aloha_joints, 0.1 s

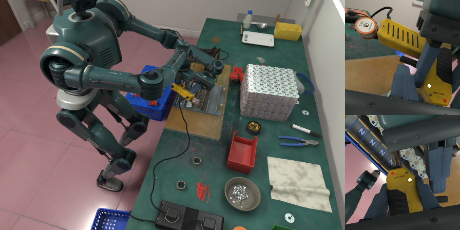R joints 87 2 -96 82 86 -81 25, 436 78 97, 4 4 -100, 83 -56 1, 46. L joints 62 18 -69 43 137 -98 -105, 480 44 97, -54 -80 -25, -83 56 0, 0. Torso joints 340. Base. Camera 550 -822 868, -12 67 -73, 98 19 1
[1.073, 0.314, -1.210, 0.746, 2.385, -1.702, -1.831, 0.00, 1.512, 0.034, -1.679, 1.435, 1.495, -1.412, 0.430, 0.42, 0.340, 0.000, 0.000, 0.000]

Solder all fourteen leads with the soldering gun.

[1.073, 0.314, -1.210, 0.747, 2.385, -1.702, -1.830, 0.04, 1.515, 0.029, -1.680, 1.431, 1.496, -1.420, 0.431, 0.33, 0.340, 0.000, 0.000, 0.000]
